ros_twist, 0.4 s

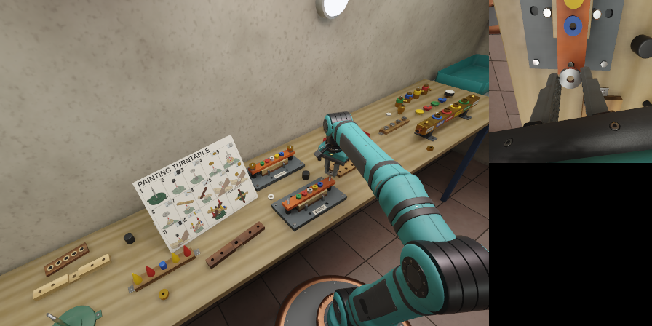R 418 166 119, 0 0 -100, 39 92 0, 25. Base. Camera -401 145 840, 69 34 -64, 36 -93 -11

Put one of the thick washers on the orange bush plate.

twist: {linear: {x: 0.003, y: 0.001, z: -0.026}, angular: {x: 0.00, y: 0.00, z: 0.00}}
gripper: {position: 0.000}
cmd_vel: {linear: {x: 0.000, y: 0.000}, angular: {z: 0.000}}
